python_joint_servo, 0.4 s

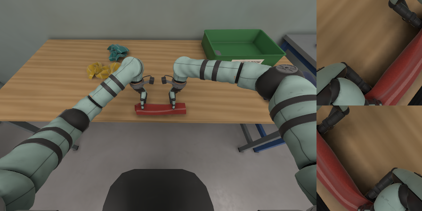R joints 84 37 -85 77 125 -89 76, 472 -72 28, -74 1 -67, 67 13 -73, 1, tips 11 29 105, 14 42 105, 4 43 105. L joints 58 21 -35 76 109 -138 94, 471 74 28, -74 0 -67, -67 14 73, 3, tips 13 -27 105, 14 -43 105, 4 -43 106. Torso joints 223. Base. Head 0 48. Camera 149 0 533, 55 0 -84, 0 -100 0
right.servo_j([1.473, 0.647, -1.477, 1.348, 2.174, -1.559, 1.318])
right.gripper.move(0.001)
right.move_thumb(0.011, 0.029, 0.105)
right.move_index(0.014, 0.042, 0.105)
right.move_middle(0.004, 0.043, 0.105)
left.servo_j([1.008, 0.367, -0.618, 1.333, 1.907, -2.408, 1.641])
left.gripper.move(0.003)
left.move_thumb(0.013, -0.027, 0.105)
left.move_index(0.014, -0.043, 0.105)
left.move_middle(0.004, -0.043, 0.106)
torso.move(0.223)
base.move(0.000, 0.000, 0.000)
head.move(-0.001, 0.839)

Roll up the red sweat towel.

right.servo_j([1.488, 0.745, -1.500, 1.604, 1.854, -1.399, 1.483])
right.gripper.move(0.031)
right.move_thumb(0.012, 0.012, 0.105)
right.move_index(0.017, 0.066, 0.106)
right.move_middle(0.004, 0.066, 0.106)
left.servo_j([0.915, 0.398, -0.607, 1.585, 1.663, -2.321, 1.636])
left.gripper.move(0.031)
left.move_thumb(0.013, -0.012, 0.104)
left.move_index(0.017, -0.065, 0.106)
left.move_middle(0.004, -0.067, 0.106)
head.move(-0.002, 0.839)
